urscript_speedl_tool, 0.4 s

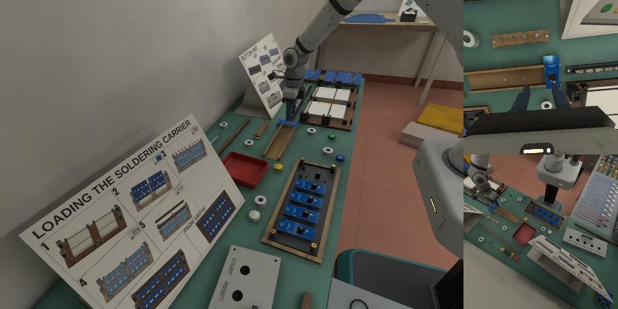R 202 494 882, -1 100 0, 44 0 90, 44. Base. Camera 1370, -4 61 79, 100 6 0

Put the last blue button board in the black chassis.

speedl(in_tool([0.034, 0.067, 0.045, 0.00, 0.00, 0.00]), a=5)
rq_move(153)
set_base([0.000, 0.000, 0.000])
